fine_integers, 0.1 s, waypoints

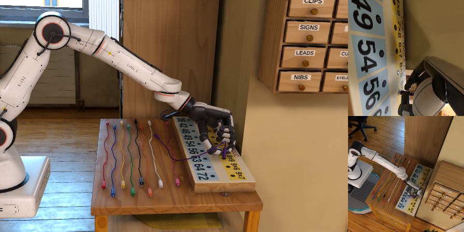R 793 -4 833, 31 -65 -69, 90 43 0, 1, tips 24 51 154, 25 82 157, 9 64 89, -15 61 79, -32 59 72. Base. Camera 454 -1250 1438, 12 93 -35, 99 -11 5
79289,-404,83254,12880,20340,-5453,103,2389,5082,15441,2548,8212,15702,938,6418,8907,-1481,6109,7912,-3159,5934,7214,0,0,0

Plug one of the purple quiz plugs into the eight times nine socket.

79487,-745,84819,13074,20262,-5516,230,2427,5168,15438,2589,8139,15655,888,6255,10128,-1428,5844,8730,-3066,5675,7930,-17,2,6
